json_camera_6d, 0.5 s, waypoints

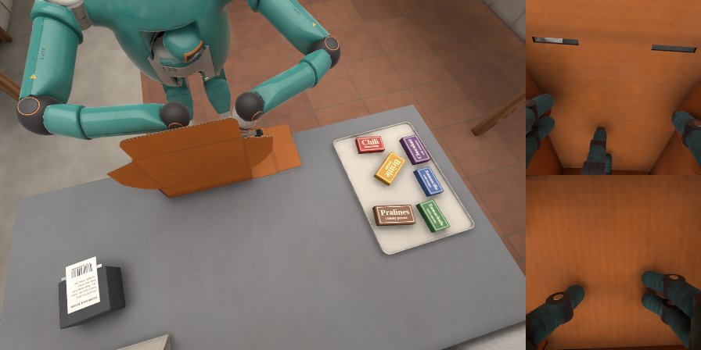R -216 -50 825, 1 41 91, -97 23 -10, 54, tips 0 -36 145, 12 34 147, -12 35 146. L -116 -66 813, -35 46 82, 25 89 -39, 112, tips 0 65 145, 12 -64 147, -12 -64 146. Base. Camera 753, -1 -40 -92
{"right": {"position": [-0.216, -0.050, 0.825], "rotation": [0.250, 0.883, -0.397, -0.968, 0.231, -0.097], "gripper": 0.054, "thumb": [0.000, -0.036, 0.145], "index": [0.012, 0.034, 0.147], "middle": [-0.012, 0.035, 0.146]}, "left": {"position": [-0.116, -0.066, 0.813], "rotation": [0.903, -0.069, 0.425, 0.250, 0.887, -0.389], "gripper": 0.112, "thumb": [0.000, 0.065, 0.145], "index": [0.012, -0.064, 0.147], "middle": [-0.012, -0.064, 0.146]}, "base": [0.000, 0.000, 0.000]}

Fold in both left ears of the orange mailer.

{"right": {"position": [-0.216, -0.047, 0.832], "rotation": [0.252, 0.884, -0.395, -0.968, 0.234, -0.094], "gripper": 0.058, "thumb": [0.000, -0.039, 0.146], "index": [0.012, 0.035, 0.148], "middle": [-0.012, 0.037, 0.147]}, "left": {"position": [-0.018, -0.096, 0.814], "rotation": [0.890, 0.053, 0.453, 0.175, 0.877, -0.448], "gripper": 0.090, "thumb": [0.000, 0.053, 0.146], "index": [0.012, -0.053, 0.148], "middle": [-0.012, -0.053, 0.147]}, "base": [0.000, 0.000, 0.001]}
